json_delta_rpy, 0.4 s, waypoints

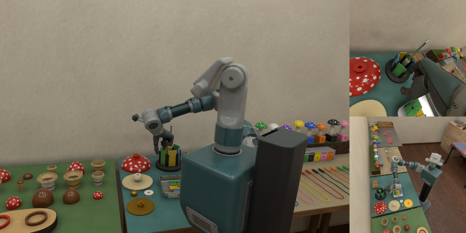R 554 -219 131, 8 -6 -99, 22 -97 7, 22, tips 15 21 124, 15 72 126, 6 44 74, -10 40 66, -21 39 59. Base. Camera -314 581 653, 67 -68 -29, -70 -71 5

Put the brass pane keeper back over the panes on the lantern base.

{"arm": {"position": {"x": -44.3, "y": 67.9, "z": -24.4}, "rotation": {"roll": 5.3, "pitch": -3.2, "yaw": 26.2}, "grip": 0.23, "thumb": {"thumb_x": 0.1, "thumb_y": 0.4, "thumb_z": 0.0}, "index": {"index_x": -0.1, "index_y": -0.4, "index_z": -0.3}, "middle": {"middle_x": 0.0, "middle_y": 0.0, "middle_z": -0.4}, "ring": {"ring_x": -0.1, "ring_y": -0.1, "ring_z": 0.0}, "little": {"little_x": -0.6, "little_y": -0.1, "little_z": -0.6}}}
